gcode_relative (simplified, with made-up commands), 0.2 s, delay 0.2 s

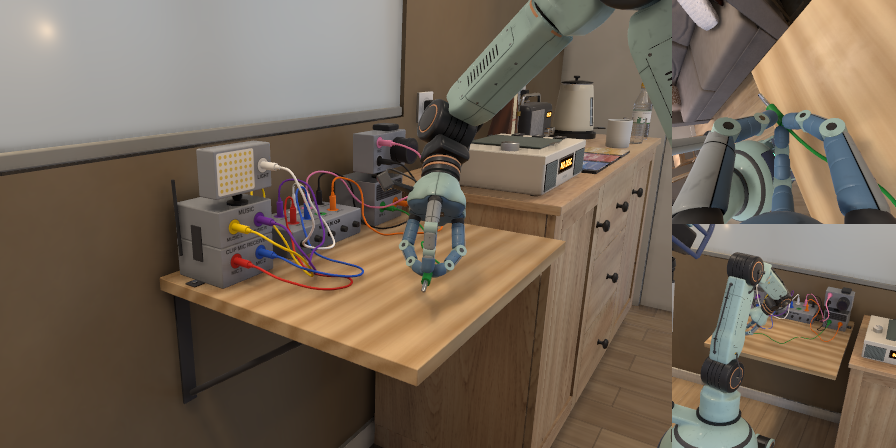R 362 93 65, -24 64 -73, 28 -68 -68, 7, tips 0 -17 147, 9 2 143, -8 2 143. Base. Camera 17 776 348, 58 -77 -28, -80 -60 0

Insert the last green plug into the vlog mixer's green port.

G91 G1 X24.7 Y-20.7 Z16.1 A-8.2 B-8.1 C3.8 S0.0
